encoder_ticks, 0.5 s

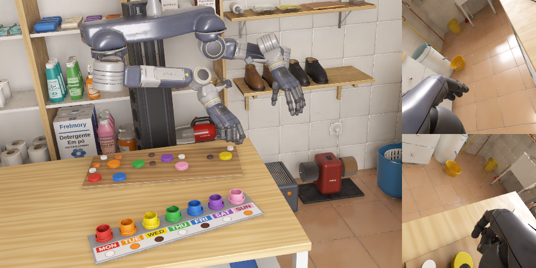R joints 14 97 -101 97 59 -67 79, 499 33 53, 0 0 -100, 97 24 0, 26, tips 16 18 106, 17 76 107, 6 44 74, -10 40 66, -21 39 60. L joints 71 75 -70 116 61 -85 37, 463 279 113, 0 0 -100, -100 1 0, 96, tips 15 12 123, 21 -106 124, 4 -106 125, -13 -107 122, -28 -104 102. Torso joints 542. Base. Camera 1666 -649 691, -82 41 -40, 47 88 -7
2212,3154,900,3149,2715,1286,2942,26,16,18,106,17,76,107,6,44,74,-10,40,66,-21,39,60,2858,2900,1248,3371,2742,1081,2467,96,15,12,123,21,-106,124,4,-106,125,-13,-107,122,-28,-104,102,542,0,0,2048

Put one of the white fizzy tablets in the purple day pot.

2156,3115,861,3196,2643,1257,3044,26,16,18,106,17,76,107,6,44,74,-10,40,66,-21,39,60,2858,2900,1249,3371,2742,1081,2467,96,15,12,123,21,-106,124,4,-106,125,-13,-107,122,-28,-104,102,541,0,0,2048
